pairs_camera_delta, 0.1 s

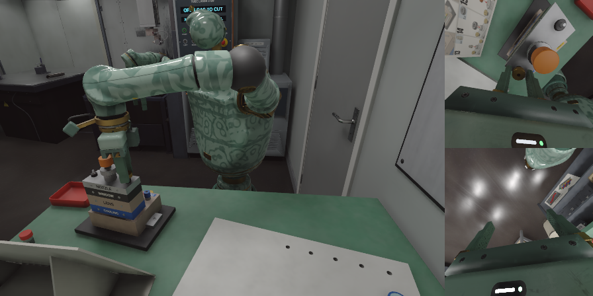R -402 -210 1152, 2 90 44, 61 34 -71, 110. L -237 63 581, 2 90 44, -16 -43 89, 31. Base. Camera 497, -2 -90 -44

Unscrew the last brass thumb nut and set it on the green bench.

R: position x=+0 y=+0 z=+0 | L: position x=+1 y=+0 z=+0 rotation rx=+0.7 ry=+25.6 rz=+12.6 | base forward=+0 left=+0 turn_left=+0.0
